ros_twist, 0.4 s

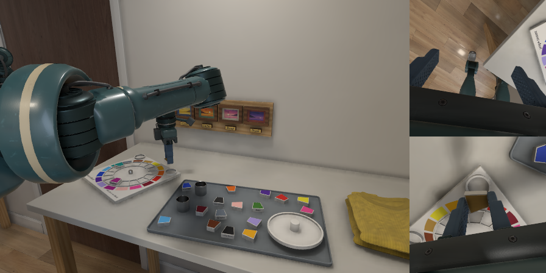R 532 -319 72, 0 -1 -100, -96 -28 1, 30. L 499 161 222, 0 0 -100, 0 -100 0, 110. Base. Camera -356 -425 450, 95 -2 -32, -3 -100 -2

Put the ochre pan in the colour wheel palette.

right_twist: {linear: {x: 0.137, y: 0.204, z: -0.007}, angular: {x: 0.00, y: 0.00, z: -1.32}}
right_gripper: {position: 0.028}
left_twist: {linear: {x: 0.000, y: 0.000, z: 0.000}, angular: {x: 0.00, y: 0.00, z: 0.00}}
left_gripper: {position: 0.110}
cmd_vel: {linear: {x: 0.000, y: 0.000}, angular: {z: 0.000}}
